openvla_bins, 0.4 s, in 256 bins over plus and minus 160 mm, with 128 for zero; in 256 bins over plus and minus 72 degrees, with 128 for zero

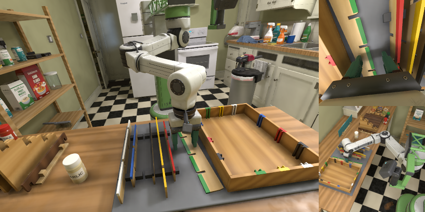R 88 132 506, 9 88 47, -99 13 -6, 57. Base. Camera 1247, -8 -88 -47

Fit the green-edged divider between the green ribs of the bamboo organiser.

138 111 158 127 124 126 154 128 128 128
